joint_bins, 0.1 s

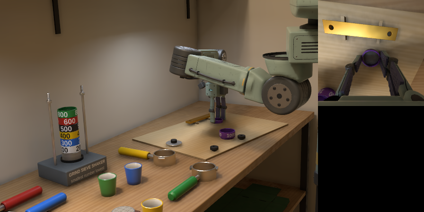R joints 22 102 98 85 78 84 -79, 481 -519 31, 0 1 -100, -44 -90 -1, 49. Torso joints 607. Base. Camera 278 1260 509, 24 -94 -23, -97 -23 -5

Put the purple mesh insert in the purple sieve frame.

126 130 126 130 126 130 128 88 128 128 128 128
